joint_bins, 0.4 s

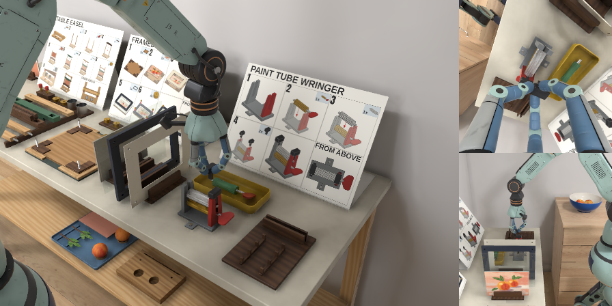R joints -1 24 105 -1 42 -12, 474 10 151, 2 -1 -100, 97 25 2, 12, tips 0 -11 144, 13 8 145, -14 7 145. Torso joints 281. Base. Camera -18 -660 697, 55 66 -52, 77 -64 0

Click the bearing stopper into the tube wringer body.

107 123 149 123 110 154 35 128 128 128 128 128 128 128 128 128 128 128 128 128
